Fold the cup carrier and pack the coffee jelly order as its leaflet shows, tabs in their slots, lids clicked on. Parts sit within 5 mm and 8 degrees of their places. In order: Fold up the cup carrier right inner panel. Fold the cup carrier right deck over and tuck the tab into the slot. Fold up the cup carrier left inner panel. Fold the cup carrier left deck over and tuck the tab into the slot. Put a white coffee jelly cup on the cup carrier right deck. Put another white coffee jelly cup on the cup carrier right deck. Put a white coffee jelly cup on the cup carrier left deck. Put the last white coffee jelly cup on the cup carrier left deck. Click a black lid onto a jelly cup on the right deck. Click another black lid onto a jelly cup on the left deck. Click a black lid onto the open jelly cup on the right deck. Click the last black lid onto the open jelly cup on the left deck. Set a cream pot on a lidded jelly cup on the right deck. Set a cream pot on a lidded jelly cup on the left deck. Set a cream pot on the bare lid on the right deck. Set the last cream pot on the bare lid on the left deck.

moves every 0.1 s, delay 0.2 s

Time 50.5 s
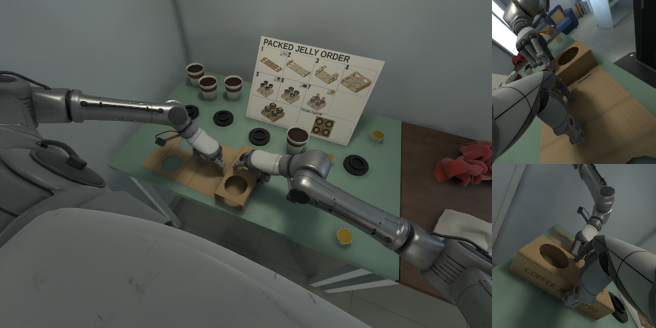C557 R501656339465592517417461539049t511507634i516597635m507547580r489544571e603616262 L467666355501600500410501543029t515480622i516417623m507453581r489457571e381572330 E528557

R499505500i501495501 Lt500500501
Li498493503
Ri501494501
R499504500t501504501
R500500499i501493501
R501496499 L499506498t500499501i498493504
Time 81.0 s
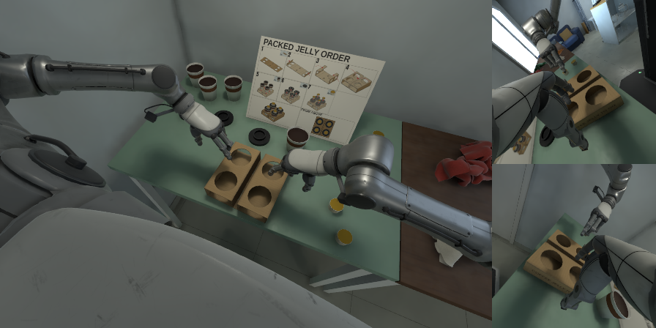C557 R529637323488599507412486545062t510498634i516605635m507547580r489544571e625599254 L474637351512599494412514545096t509509633i524388635m506407634r489456571e377558328 E528557

hold
hold
Ri501500500m500500501
Rt500498500i503502500m499501512
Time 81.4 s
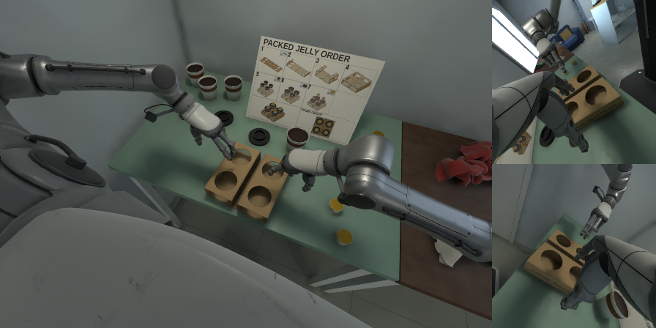C557 R529637323488599507412486545062t510498634i516605635m507547580r489544571e625599254 L474637351512599494412514545104t509510633i526388635m507387635r489456571e377558328 E528557

Rt499495500i506505500m498513536
Rt499493499i507507500m499546551
Rt499494499i507505499m501561541
Rm502550519
Rm502527503
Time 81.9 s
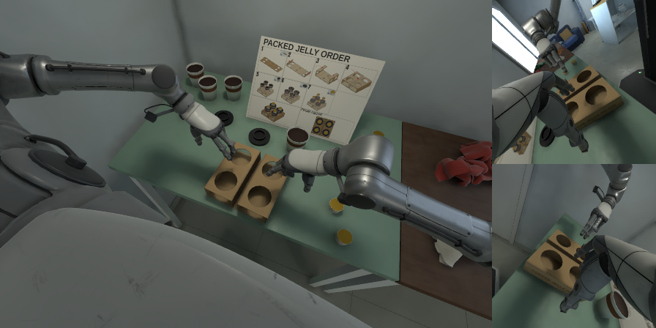C557 R529637323488599507412486545076t509493634i522610635m505559616r489544571e625599254 L474637351512599494412514545104t509510633i526388635m507387635r489456571e377558328 E528557

hold
hold
B501500495
B503498481
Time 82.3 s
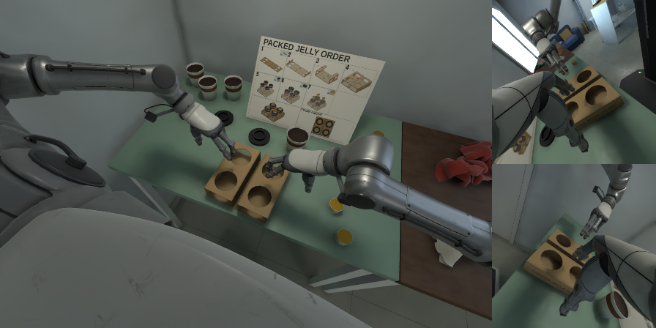C557 R529637323488599507412486545103t509490633i526607636m507611636r489544571e626599254 L474637351512599494412514545104t509510633i526388635m507387635r489456571e377558328 E528557

B505496465
B506496456
L503499498 B505496459
R500499499 B503497473
